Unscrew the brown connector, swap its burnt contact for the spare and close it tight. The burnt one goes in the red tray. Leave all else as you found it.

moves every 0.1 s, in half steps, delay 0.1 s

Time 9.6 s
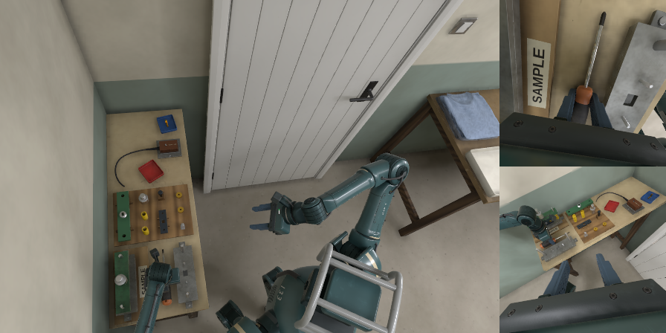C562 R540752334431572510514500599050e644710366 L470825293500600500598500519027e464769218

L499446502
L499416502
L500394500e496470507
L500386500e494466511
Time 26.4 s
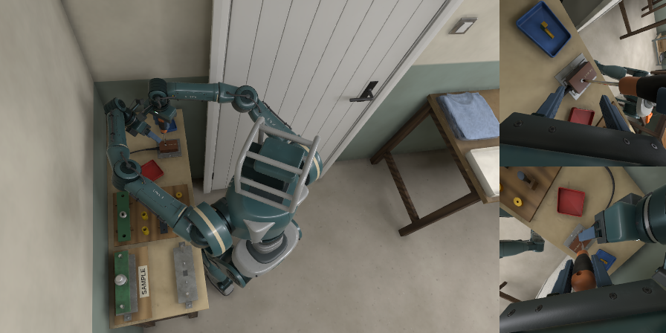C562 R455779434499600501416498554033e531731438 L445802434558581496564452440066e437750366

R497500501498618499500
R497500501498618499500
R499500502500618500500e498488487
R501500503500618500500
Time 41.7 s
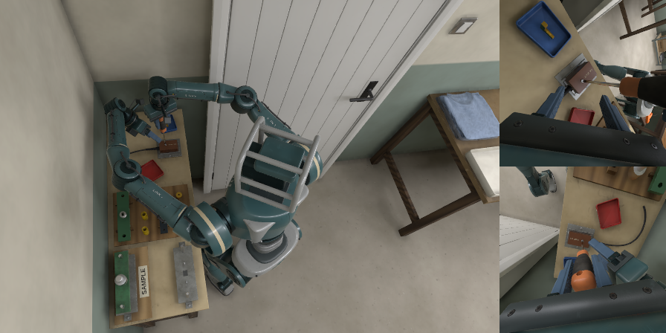C562 R455778434499600499421499439033e530734440 L445802434558581496564452440066e437750366

R498500499499618502500
R497500501498618499500
R496500499498618499500e498486487
R498500499500620500500
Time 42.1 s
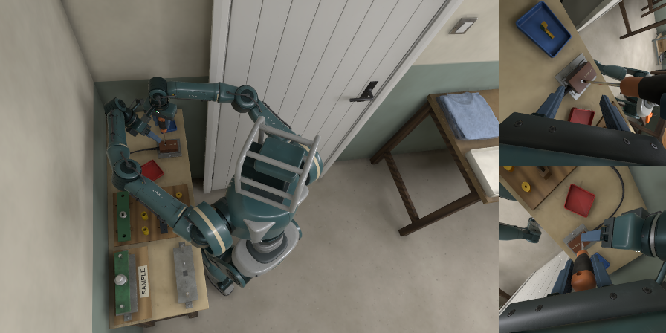C562 R455779434498600500406499534033e530732439 L445802434558581496564452440066e437750366

R497498501500618500500
R497498501500618500500
R499500502500616500500
R499500502500618500500
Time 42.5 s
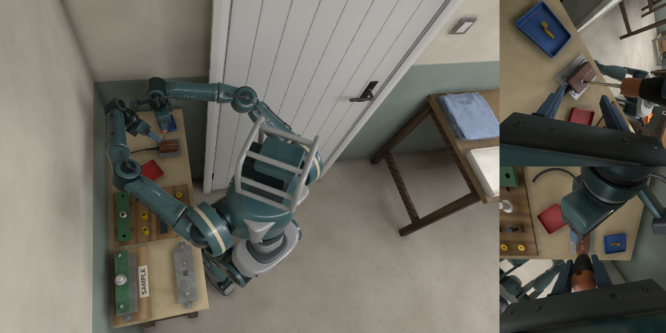C562 R454778434499600501457499590033e530730436 L445802434558581496564452440066e437750366

R499500504500618500500
R499500502500618500500
R501500503500618500500
R501498503500618500500
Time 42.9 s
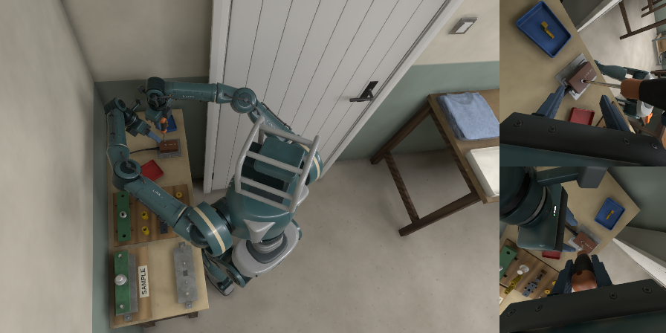C562 R454779435500600502553499585033e529729435 L445802434558581496564452440066e437750366

R501500503500618500500
R502500501500618500500e501488490
R502500501498618499500
R502500501500608500500
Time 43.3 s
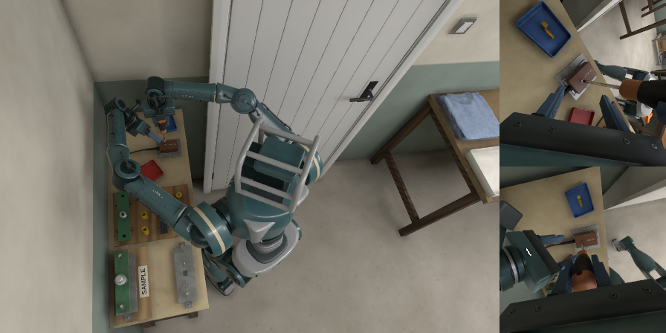C562 R454779435501600501599499513033e529727433 L445802434558581496564452440066e437750366

R502508501500558500500
R500514500500498500500
R500512500500448500500
R498506499500424500500
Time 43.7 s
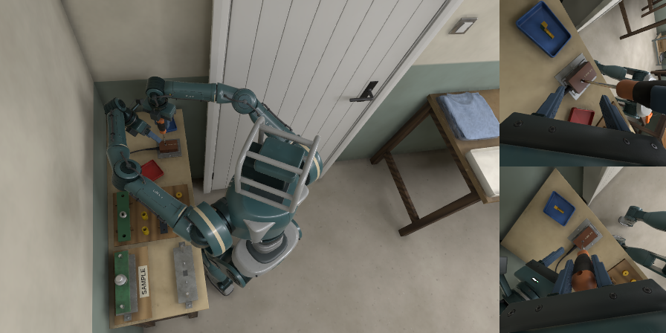C562 R455780435501600500595499470033e529727433 L445802434558581496564452440066e437750366

R498506499500444500500
R500506500500478500500
hold
hold
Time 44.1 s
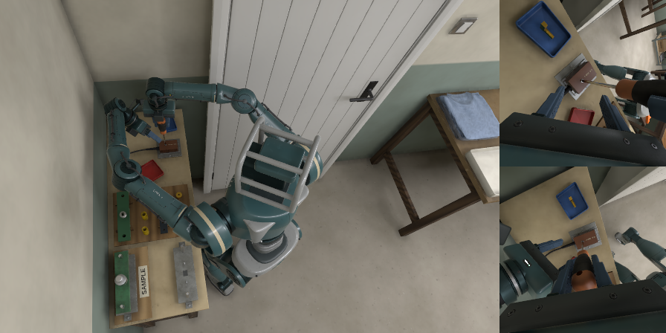C562 R454780435501600501600499506033e529728434 L445802434558581497564452440066e437750366

R498506499500450500500
R496506499500400500500
R496506499500382500500
R498506499500380500500
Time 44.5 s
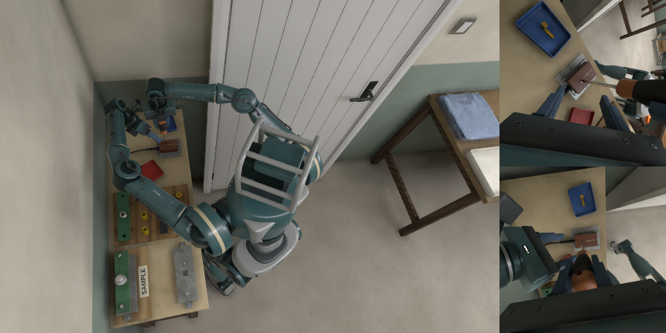C562 R454780435501600501591499541033e529728434 L445802434558581497564452440066e437750366

R499506497500378500500
R499506497500380500500e504504508
R499506497500382500500
R501506498500380500500
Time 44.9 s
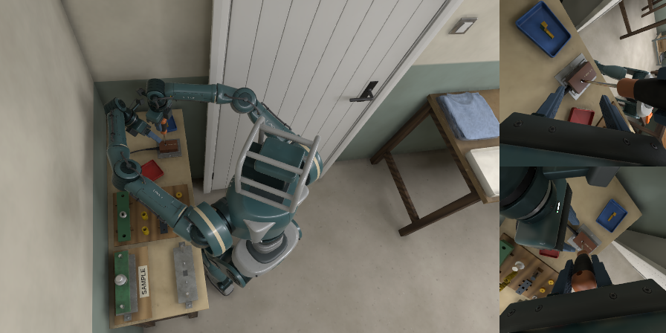C562 R454780435500600502525498597033e529730435 L445802434558581496564452440066e437750366

R501506498500380500500
R500506500500380500500
R500504500500380500500
R502504501500378500500
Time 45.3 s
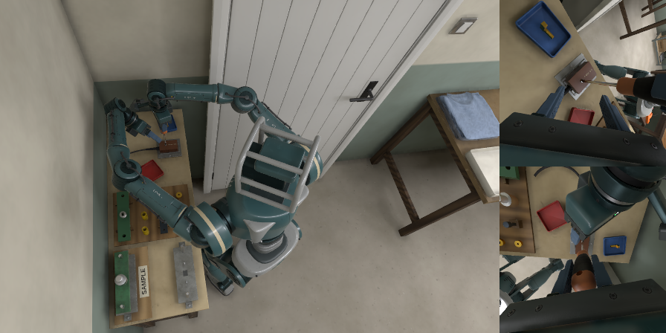C562 R454780434499600502442498581033e530731437 L445802434558581497564452440066e437750366

R502504501500380500500
R502504501500380500500
R501504503500380500500
R501504503500380500500
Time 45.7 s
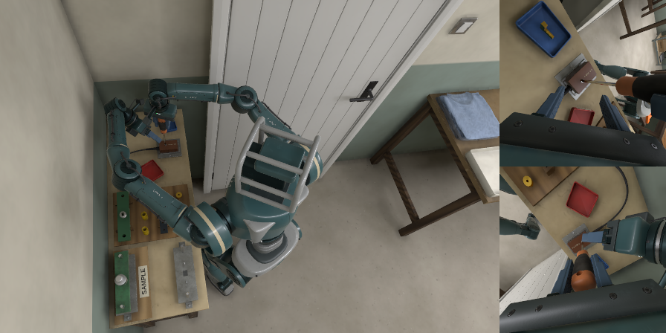C562 R455780434499600501400499506033e530734439 L445802434558581497564452440066e437750366

R501504503500380500500e501506504
R501504503500380500500
R499504504500380500500
R499504504500388500500
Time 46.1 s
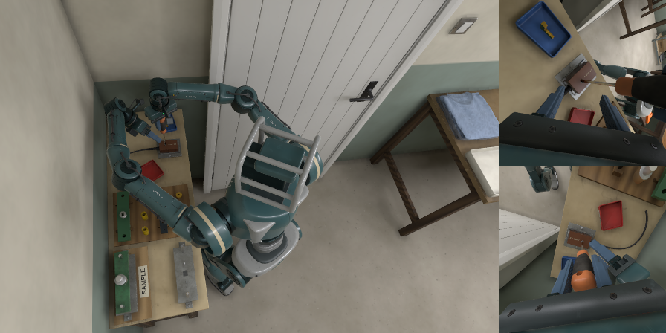C562 R455780434499600499433499426033e531735440 L445802434558581497564452440066e437750366

R499496502500434500500
R500488500500488500500
R501488498500548500500
R501494498500594500500
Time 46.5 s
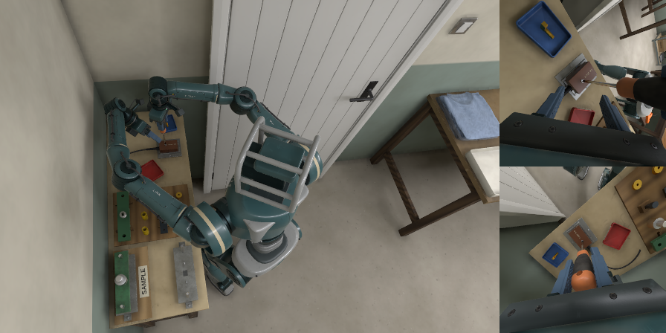C562 R455779435500600499475499403033e530736440 L445802434558581496564452440066e437750366

R498500499500614500500
R499500497500618500500
R499500497499616502500e503486499
R499498497499618502500
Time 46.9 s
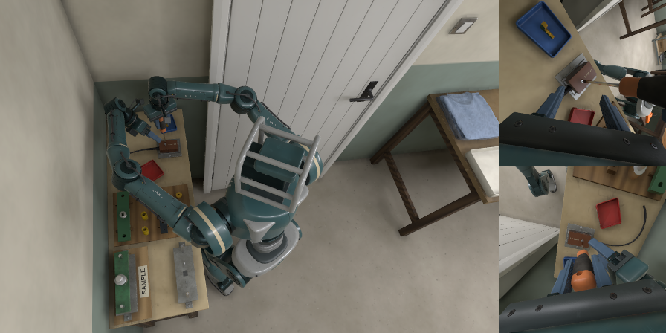C562 R455779434499600499414499449033e530734440 L445802434558581496564452440066e437750366

R498498499497620501500
R496500499498618499500
R497500501500618500500
R498500499500618500500
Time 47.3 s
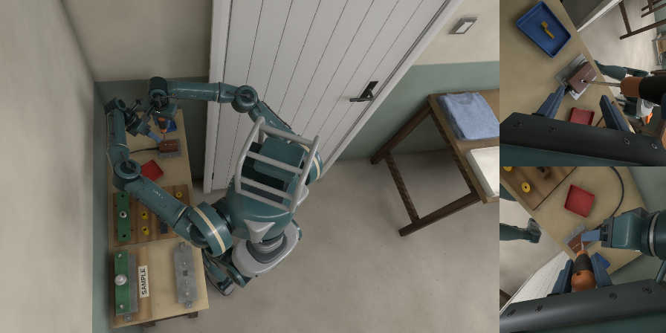C562 R455778434498600500406498534033e530732439 L445802434558581496564452440066e437750366

R497500501500618500500
R497500501500618500500
R497500501500618500500e499486485
R499498502500616500500
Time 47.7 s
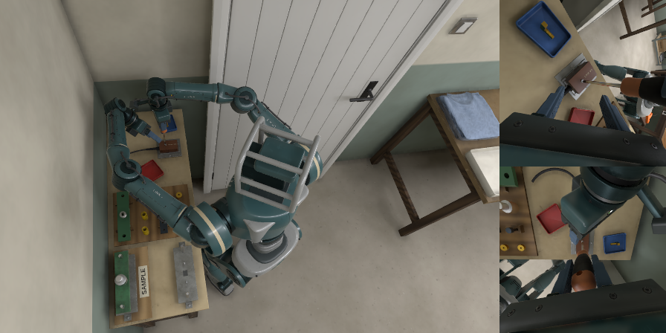C562 R454779434499600501468498595033e530731437 L445802434558581496564452440066e437750366

R499498502500618500500
R499500502500620500500
R501500503500618500500
R503500503500618500500
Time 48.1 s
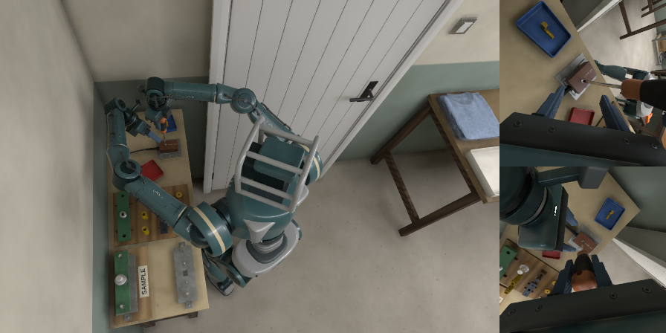C562 R454778435501600502553498585033e529729434 L445802434558581496564452440066e437750366

R501500503499618502500
R502500501500616500500
R504498501498618499500
R502500501500610500500
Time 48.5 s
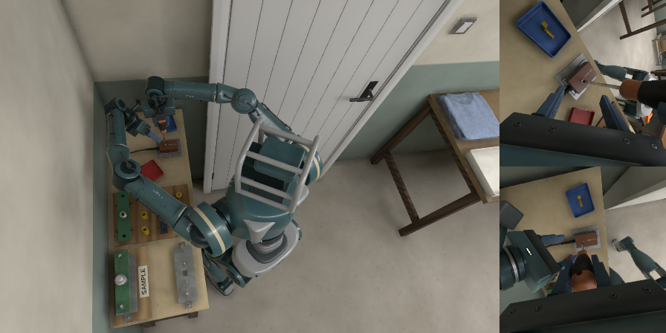C562 R454779435501600501597499524033e529727433 L445802434558581496564452440066e437750366

R502508501500558500500
R500516500500498500500
R498512499500448500500
R498506499500424500500
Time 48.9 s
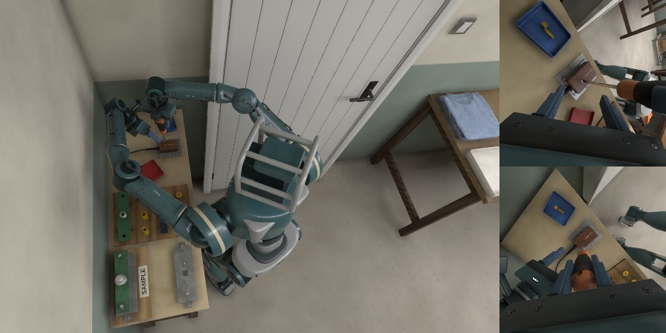C562 R455780435501600500595499470033e529727433 L445802434558581496564452440066e437750366

R498506499500444500500
hold
hold
R500506500500498500500
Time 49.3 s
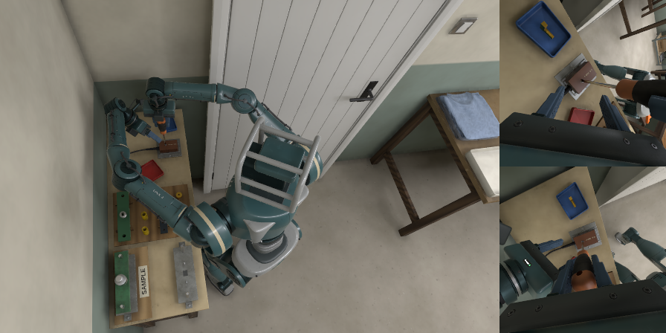C562 R454780435501600501600499506033e529728434 L445802434558581497564452440066e437750366

hold
R498506499500490500500
R498506499500450500500
R498506499500406500500e499504504
R498506499500384500500
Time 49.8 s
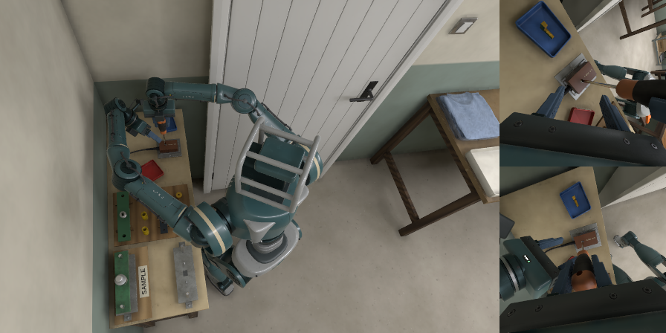C562 R454780435501600501598499522033e529728434 L445802434558581496564452440066e437750366

R497506497500378500500
R499506497500380500500
R499506497500380500500
R499506497500380500500
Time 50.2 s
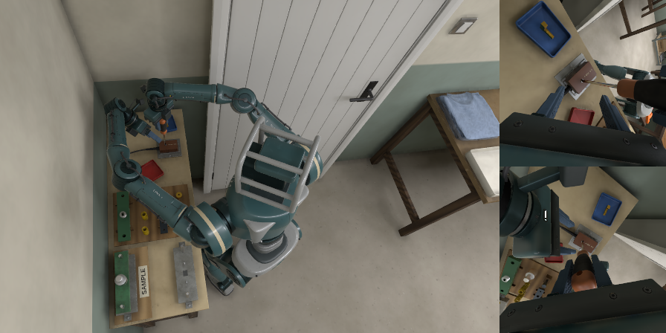C562 R454780435500600502546498589033e529730435 L445802434558581497564452440066e437750366

R501506498500378500500
R501506498500380500500
R500506500500380500500
R500504500500380500500e506504508
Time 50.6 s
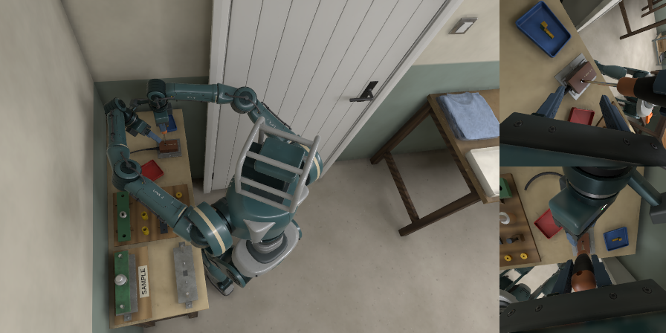C562 R454780434499600502460498592033e530731437 L445802434558581497564452440066e437750366

R502504501500380500500
R502504501500378500500
R502504501500378500500
R502504501500380500500
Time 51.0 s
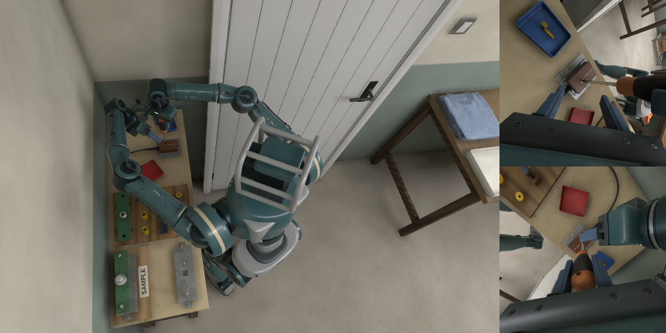C562 R455780434499600500403499526033e530733439 L445802434558581496564452440066e437750366

R501504503500382500500
R501502503500380500500
R501498503500382500500
R499496502500382500500
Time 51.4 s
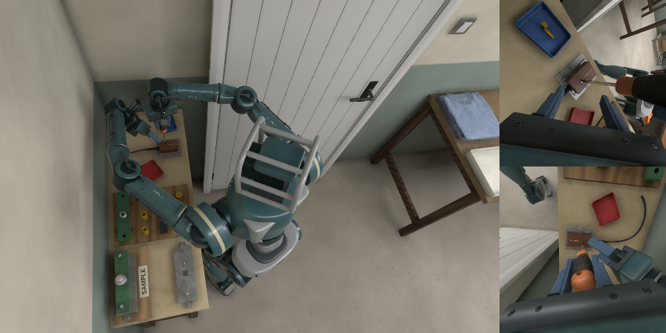C562 R455780434499600499413499451033e530735440 L445802434558581497564452440066e437750366

R499492502500388500500
R499486502500424500500
R501480503500462500500
R502486501500486500500
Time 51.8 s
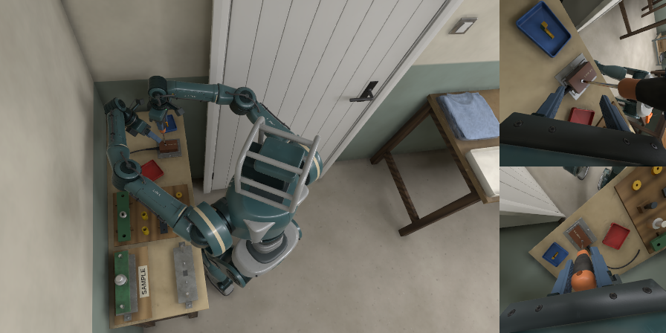C562 R455778435500600498481498402033e529736440 L445802434558581496564452440066e437750366

hold
hold
R506466489
R515434473 L499500496503504503500
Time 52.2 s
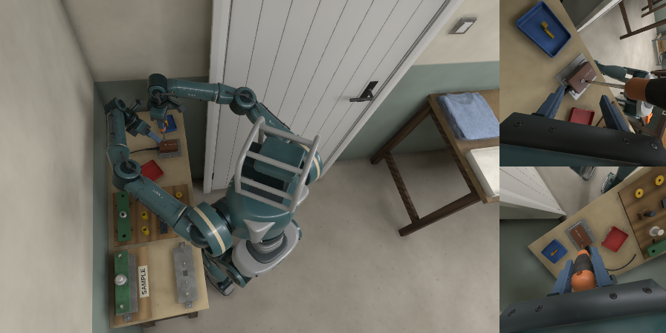C562 R455777435500600498487498401033e529735439 L445802434558581496564452440066e437750366

R530430453 L500500479514522521500
R543448438e530460512 L499498462525540541500
R548454429e532458510 L498498453528552551500
R549456425500500500500 L498496453524556552500
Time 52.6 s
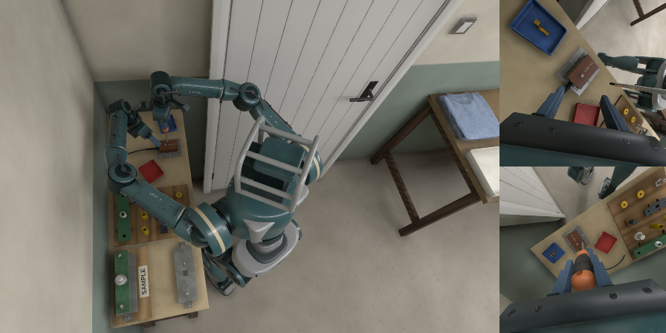C562 R461764426500600499487499401033e533727439 L445802430544590497560468426066e434745358

R549458425 L498496453517558552500
R545460430 L499496456512556550500e502452461
R528474457 L500496473505534531500
hold
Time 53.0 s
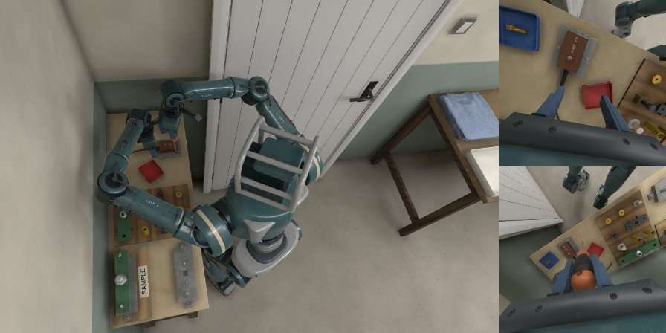C562 R471754410500600499487499401033e538720439 L444802420504600500529499404066e432734347

L498502499497502501500
hold
L503500499500500500500
R501500498 B501495497
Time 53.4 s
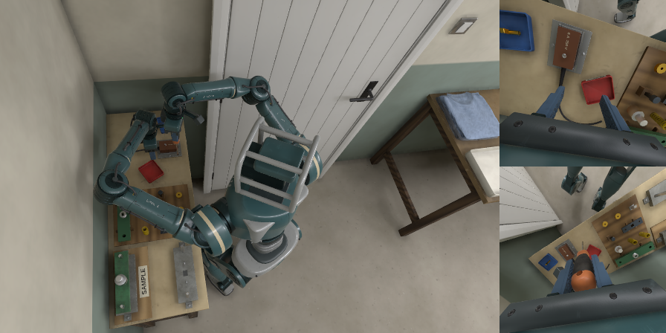C562 R473753408500600499487499401033e539719439 L444801418500600500524500403066e433732346

B502487493
L501500503 B504478490
B505474487
B506474487
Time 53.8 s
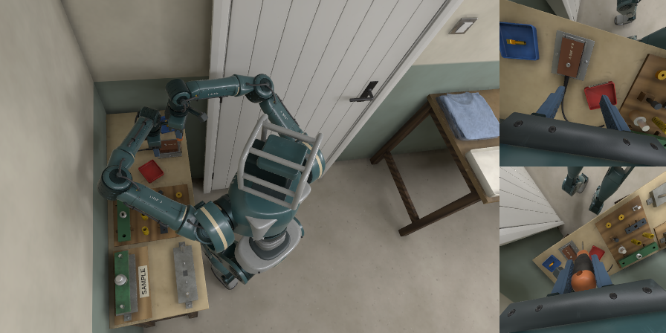C562 R477753413500600499485499401033e544719443 L449801424500600500523500403066e436732352

B505478489
B503485493
hold
hold
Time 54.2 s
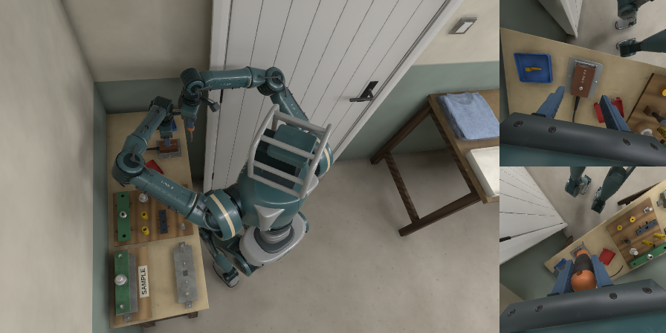C562 R485753423500600498482498402033e553719451 L457801435500600500520500402066e442732364

hold
hold
hold
hold
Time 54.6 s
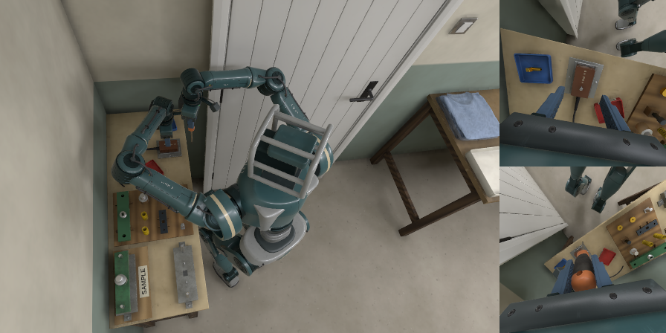C562 R485753423500600499482499402033e553719451 L458801435500600500520500402066e442732364

hold
L500530500
L497560501500498500500
L497568501
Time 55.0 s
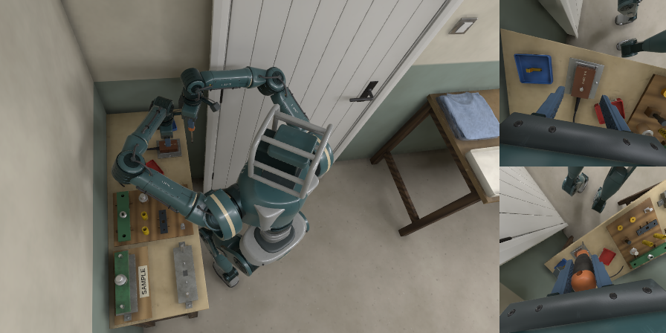C562 R485753423500600499482499402033e553719451 L458804435500600500520500402066e442733364

L500558500
L503544499
L503530499
L500514500
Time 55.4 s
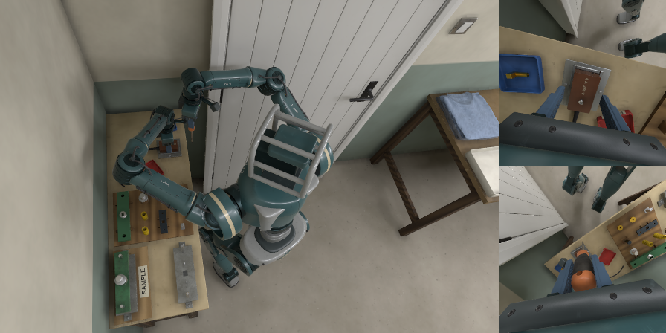C562 R485753424500600499482499402033e553719451 L458817435500600500521500402066e441740366

L500506500
hold
hold
L500498500500500500474
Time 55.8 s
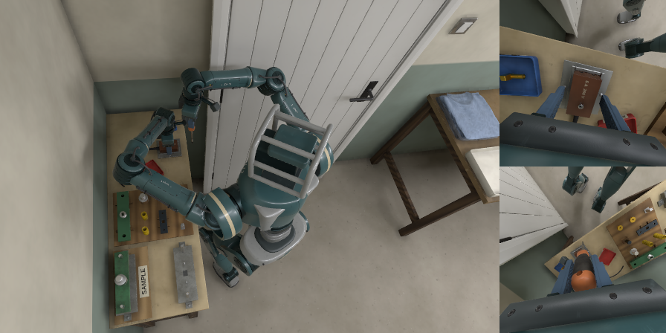C562 R485753424500600499482499402033e553719451 L457819435500600500520500402066e441741367

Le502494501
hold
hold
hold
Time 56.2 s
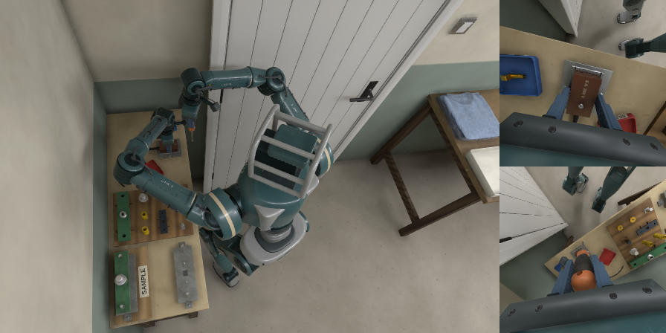C562 R485753424500600499482499402033e553719451 L457818435500600500521500402046e441740367

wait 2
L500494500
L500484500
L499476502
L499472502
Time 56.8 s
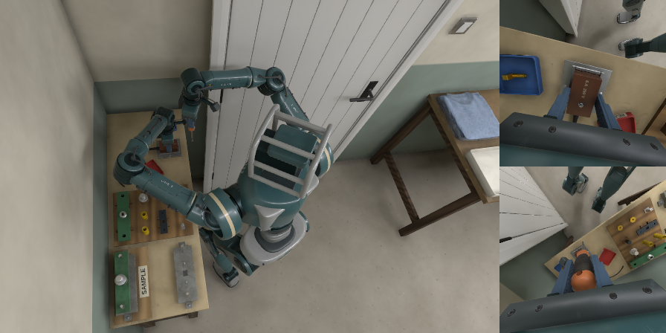C562 R485753424500600499482499402033e553719451 L457817435500600500521500402046e441739367

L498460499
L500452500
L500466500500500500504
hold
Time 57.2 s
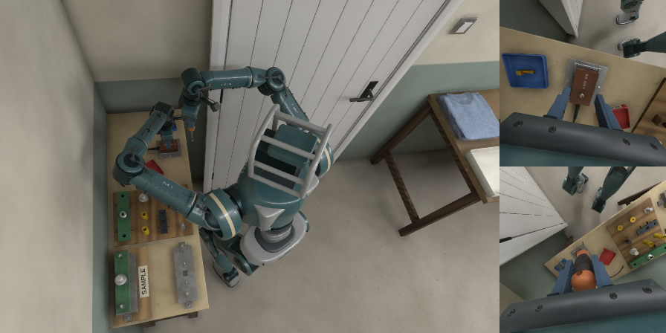C562 R485753424500600499482499402033e553719451 L457809436500600500520500402044e441736365

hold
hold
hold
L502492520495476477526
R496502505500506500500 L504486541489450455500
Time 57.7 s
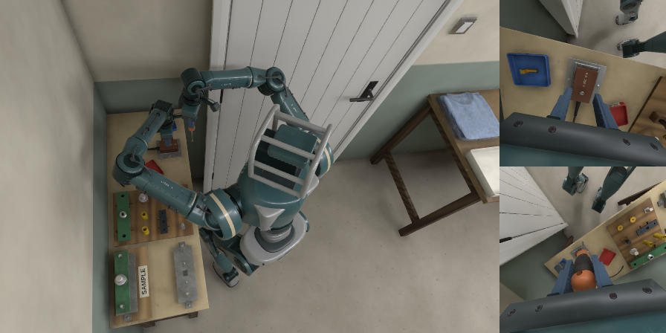C562 R485753424500600499482499402033e553719451 L457807436500600500520500402040e441736365

R483512528500542500500 L505482550483442448500
R469522553500580500500 L506482548476444448500
R460526565500596500500 L506480548472446449500
R458526566500596500500 L503480545471450453500
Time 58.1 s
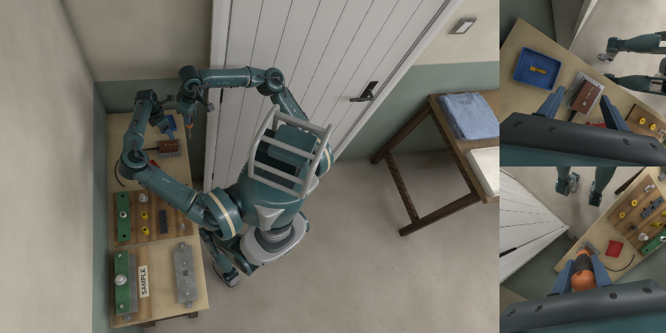C562 R482756429500600499453499412033e552720451 L458803445537593495552475419066e443744374

R460526567500598500500 L501486530480470471500
R461528563500596500500
R467532552499582502500 L500498500500498500500
R475536540501562503500 L498500499
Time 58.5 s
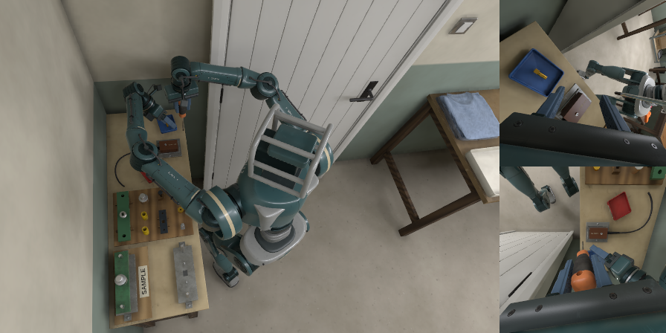C562 R473762444500600499406499466033e547724448 L459800452558581493560451437066e448751384

R486546525502536501500
R494548511500514500500
R499532502
R501510498500500500500
